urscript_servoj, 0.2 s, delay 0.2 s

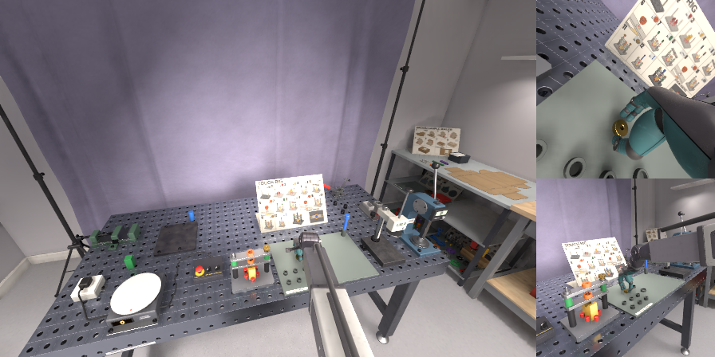R joints 8 78 167 3 -42 -11, 787 -82 880, -1 -6 -100, 100 1 -1, 35, tips 15 23 122, 23 72 123, 6 73 123, -8 31 78, -18 32 70. Torso joints 712. Base. Camera 45 160 1720, 88 -11 -47, -12 -99 0
servoj([0.1349, 1.3691, 0.167, 0.0489, -0.7340, -0.1887])
rq_move(160)
set_thumb([0.015, 0.023, 0.122])
set_index([0.023, 0.072, 0.123])
set_middle([0.006, 0.073, 0.123])
set_ring([-0.008, 0.031, 0.078])
set_little([-0.018, 0.032, 0.070])
set_torso([0.712])
set_base([0.000, 0.000, 0.0000])

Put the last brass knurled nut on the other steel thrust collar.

servoj([0.1353, 1.3619, 0.168, 0.0494, -0.7264, -0.1896])
rq_move(182)
set_thumb([0.015, 0.024, 0.122])
set_index([0.023, 0.068, 0.123])
set_middle([0.006, 0.066, 0.123])
set_little([-0.018, 0.032, 0.071])
